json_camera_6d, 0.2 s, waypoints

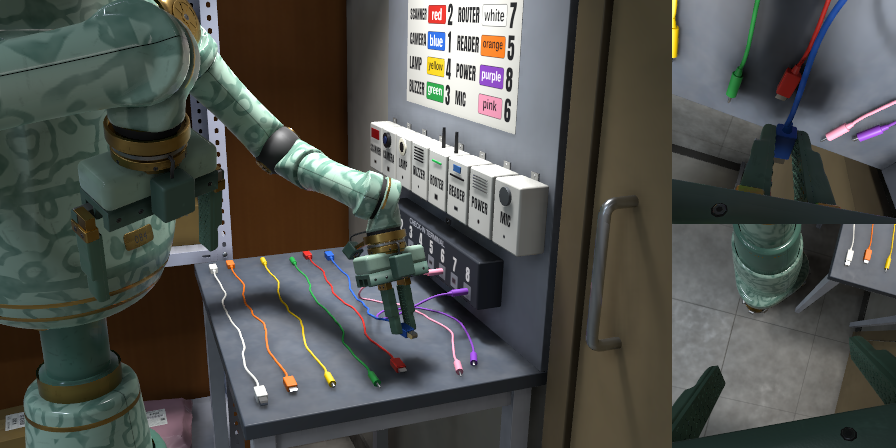R -172 34 668, -10 79 60, 71 -36 60, 110. L 108 162 1124, 20 98 -2, 87 -17 46, 16. Base. Camera 1394, -2 -95 -30
{"right": {"position": [-0.172, 0.034, 0.668], "rotation": [-0.693, -0.491, 0.528, 0.714, -0.362, 0.600], "gripper": 0.110}, "left": {"position": [0.108, 0.162, 1.124], "rotation": [-0.449, 0.108, 0.887, 0.871, -0.170, 0.461], "gripper": 0.016}, "base": [0.000, 0.000, 0.000]}

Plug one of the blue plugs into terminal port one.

{"right": {"position": [-0.172, 0.034, 0.668], "rotation": [-0.693, -0.489, 0.530, 0.714, -0.361, 0.600], "gripper": 0.110}, "left": {"position": [0.070, 0.125, 1.123], "rotation": [-0.628, 0.148, 0.764, 0.731, -0.224, 0.644], "gripper": 0.000}, "base": [0.000, 0.000, 0.000]}
